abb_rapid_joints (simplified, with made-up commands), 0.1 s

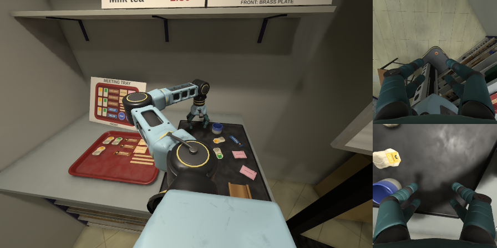R joints 94 40 88 96 87 90 33, 67 -665 878, 0 1 -100, 98 19 0, 61, tips 19 -39 131, 19 39 131, -19 39 131, -19 -39 131. L joints 27 116 13 133 -44 101 -1, 265 288 1070, 0 0 -100, 71 -70 0, 40, tips 19 28 131, 19 -28 131, -19 -28 131, -19 28 131. Torso joints 599. Base. Head -83 37. Camera 62 -87 1314, 10 -79 -60, -99 -12 0
T_ROB_R: MoveAbsJ [94.1,39.8,88.0,95.6,86.7,89.6,33.4], v10, fine, tool0;
T_ROB_R: g_MoveTo 61.2;
T_ROB_R: Set_thumb [18.6,-38.8,131.4];
T_ROB_R: Set_index [18.6,38.6,131.1];
T_ROB_R: Set_middle [-18.6,38.6,130.9];
T_ROB_R: Set_ring [-18.6,-38.5,131.0];
T_ROB_L: MoveAbsJ [26.8,116.4,13.1,132.7,-43.8,100.7,-0.5], v10, fine, tool0;
T_ROB_L: g_MoveTo 39.6;
T_ROB_L: Set_thumb [18.6,27.8,131.3];
T_ROB_L: Set_index [18.6,-28.0,130.9];
T_ROB_L: Set_middle [-18.6,-28.0,130.9];
T_ROB_L: Set_ring [-18.6,28.0,130.9];
Set_torso [599.1];
Set_base [0.0,0.0,0.0];
Set_head [-83.1,36.8];

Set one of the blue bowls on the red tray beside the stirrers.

T_ROB_R: MoveAbsJ [93.7,52.7,86.9,88.3,87.6,90.0,26.3], v600, fine, tool0;
T_ROB_R: g_MoveTo 61.6;
T_ROB_R: Set_thumb [18.6,-39.0,131.4];
T_ROB_R: Set_middle [-18.6,38.6,130.8];
T_ROB_R: Set_ring [-18.6,-38.9,131.0];
T_ROB_L: MoveAbsJ [26.6,116.5,13.1,132.7,-43.8,100.6,-0.5], v10, fine, tool0;
T_ROB_L: g_MoveTo 39.8;
T_ROB_L: Set_thumb [18.6,28.0,131.3];
T_ROB_L: Set_index [18.6,-28.3,131.5];
T_ROB_L: Set_middle [-18.6,-28.2,131.5];
T_ROB_L: Set_ring [-18.6,28.2,131.5];
